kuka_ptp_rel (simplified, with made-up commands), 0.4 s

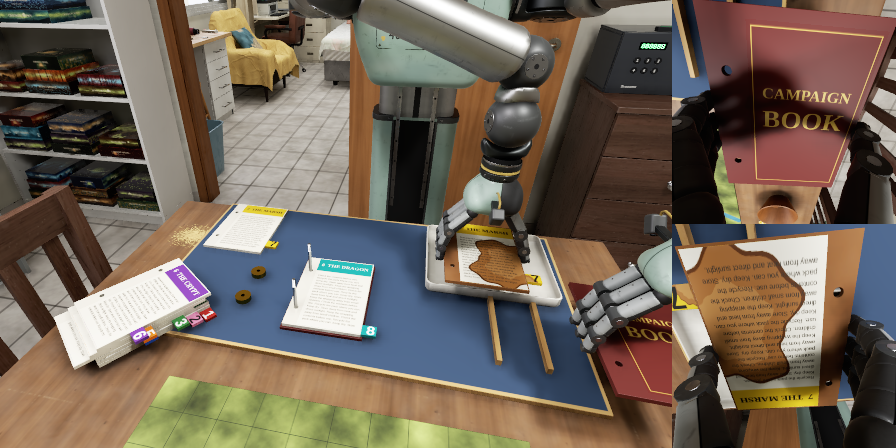R joints 96 -12 -112 90 -68 5 -76, 405 126 83, 2 -2 -100, -3 -100 2, 126, tips 0 -77 144, 23 67 146, 0 67 146, -23 67 146. L joints 103 36 -123 78 -66 17 41, 615 295 119, 0 -4 -100, 4 100 -4, 126, tips 0 79 143, 23 -72 146, 0 -71 146, -23 -71 146. Torso joints 720. Base. Camera 1013 -24 506, -83 -15 -54, -17 99 -1

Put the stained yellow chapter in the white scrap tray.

R: PTP_REL {A1 -1.87, A2 -3.72, A3 -1.12, A4 -4.34, A5 0.42, A6 0.00, A7 0.02}
R: GRIP(111.3)
L: GRIP(117.4)
